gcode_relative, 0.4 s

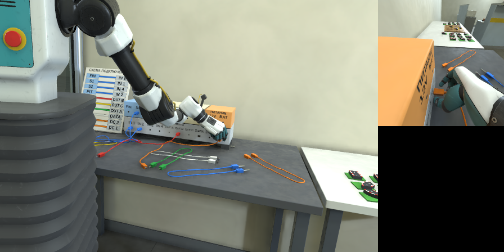R 470 -627 65, 46 -31 -83, -56 -83 0, 17, tips 14 25 124, 15 70 125, 6 44 69, -10 40 61, -22 40 56. Base. Camera -725 -369 395, 97 -9 -23, -8 -100 6

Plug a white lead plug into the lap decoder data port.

G91 G1 X-11.4 Y3.0 Z15.1 A0.0 B0.1 C0.0 S16.0
M100 (middle) 0.0 -0.5 2.4
M100 (ring) 0.1 -0.1 1.5
M100 (little) -0.6 0.1 1.2
M100 (base) -0.2 0.0 0.0
